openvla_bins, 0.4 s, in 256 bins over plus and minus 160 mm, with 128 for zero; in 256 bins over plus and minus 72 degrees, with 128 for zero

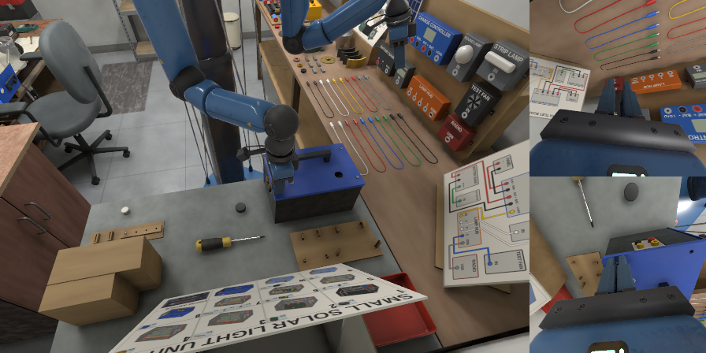R 37 30 718, 1 64 76, -20 -75 63, 7. L 439 -369 841, 36 69 62, 33 -72 61, 16. Base. Camera 726, -1 -64 -76

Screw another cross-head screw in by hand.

128 128 128 129 183 193 0 128 128 128 128 128 128 42 128 128 128
